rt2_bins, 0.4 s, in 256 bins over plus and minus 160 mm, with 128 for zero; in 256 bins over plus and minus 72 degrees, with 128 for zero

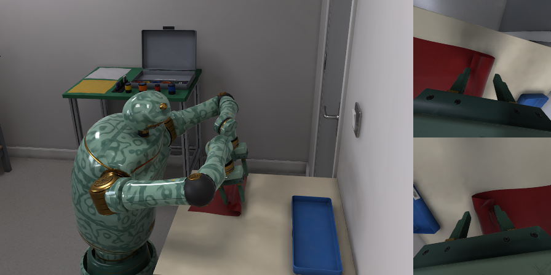R 483 19 50, 24 2 -97, -97 -8 -24, 53. L 465 195 51, 24 2 -97, 97 9 24, 53. Base. Camera 742 -1263 933, -24 87 -44, 97 25 -3

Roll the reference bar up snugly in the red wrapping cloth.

0 128 131 133 128 127 128 131 135 123 136 127 143 128 132 128 128 128
